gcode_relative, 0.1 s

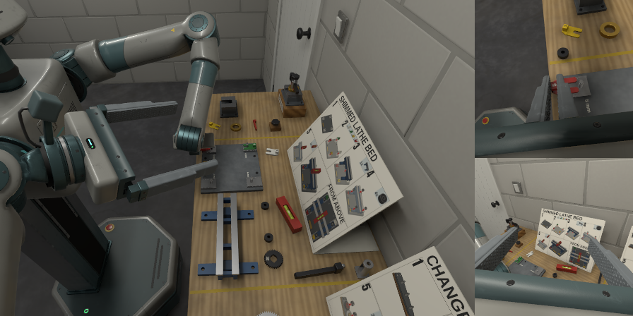R 486 -257 457, 79 54 -29, 49 -84 -23, 128. L 448 168 48, 0 70 -72, 100 0 0, 11. Base. Camera 545 -615 769, 4 69 -72, 100 -6 0

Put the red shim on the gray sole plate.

T2 G91 G1 X2.8 Y-0.2 Z-0.6 A0.0 B0.0 C0.0 S0.1
